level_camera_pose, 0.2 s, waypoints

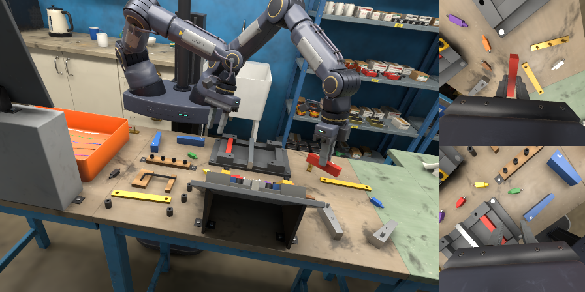R 25 395 757, -16 97 -20, -75 1 66, 36. L 352 389 600, 10 99 -11, 73 0 68, 16. Base. Camera 487, 5 52 85, 100 -10 0
R506599439484597480425501566036 L588597400510599489573500568016 B500500500

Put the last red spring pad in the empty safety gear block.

R499599442486599491449501586036 L578597409506599487590500545000
